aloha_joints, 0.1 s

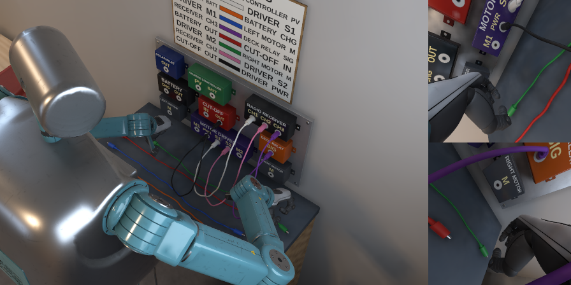R joints 38 43 -67 97 6 -75 58, 480 -303 51, 0 -38 -93, 100 -7 3, 10, tips 17 29 106, 17 65 108, 6 43 74. L joints 26 25 -49 94 -8 -76 41, 484 215 42, 5 37 -93, -100 4 -4, 10, tips 18 -29 106, 18 -65 108, 6 -43 74. Torso joints 452. Base. Camera -295 -671 1308, 52 42 -74, 64 -77 0
[0.445, 0.436, -0.854, 1.646, -0.147, -1.333, 0.712, 0.11, 0.018, -0.029, 0.106, 0.018, -0.065, 0.108, 0.006, -0.043, 0.074, 0.672, 0.753, -1.165, 1.695, 0.104, -1.304, 1.013, 0.10, 0.017, 0.029, 0.106, 0.017, 0.065, 0.108, 0.006, 0.043, 0.074, 0.452, 0.000, 0.000, 0.000]

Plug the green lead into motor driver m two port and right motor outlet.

[0.442, 0.435, -0.856, 1.634, -0.150, -1.320, 0.715, 0.11, 0.018, -0.029, 0.106, 0.017, -0.065, 0.108, 0.006, -0.043, 0.074, 0.656, 0.738, -1.168, 1.659, 0.083, -1.274, 1.025, 0.10, 0.017, 0.029, 0.106, 0.017, 0.065, 0.108, 0.006, 0.043, 0.074, 0.452, 0.000, 0.000, 0.000]
